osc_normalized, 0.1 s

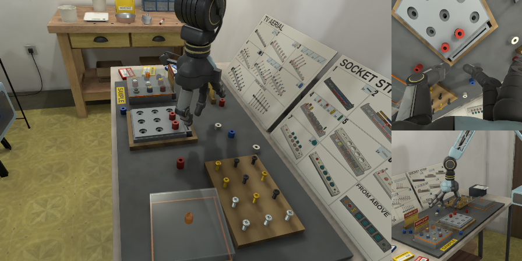R 559 323 98, 3 4 -100, 65 76 5, 29, tips 0 -27 176, 30 123 158, 0 25 178, -30 124 158. Camera 434 -233 483, 19 77 -61, 98 -18 7

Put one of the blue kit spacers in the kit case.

[0.132, -0.010, -0.001, 0.000, 0.000, 0.000, 0.61, 0.000, 0.000, 0.000, 0.000, 0.000, 0.000, 0.000, 0.000, 0.000, 0.000, 0.000, 0.000]
